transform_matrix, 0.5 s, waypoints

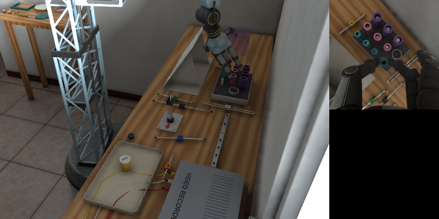R 634 -44 175, 36 17 -92, 52 -85 5, 17, tips 0 -23 175, 30 94 177, 0 18 178, -30 94 176. Camera 499 -1423 937, -9 79 -61, 99 11 0
matrix: 0.778 0.519 0.356 0.634 0.493 -0.854 0.167 -0.044 0.390 0.045 -0.920 0.175; gripper: 0.017; thumb: 0.000 -0.023 0.175; index: 0.030 0.094 0.177; middle: 0.000 0.018 0.178; ring: -0.030 0.094 0.176

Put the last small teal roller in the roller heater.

matrix: 0.778 0.517 0.357 0.634 0.491 -0.855 0.167 -0.044 0.391 0.046 -0.919 0.165; gripper: 0.003; thumb: 0.000 -0.017 0.173; middle: 0.000 0.008 0.174
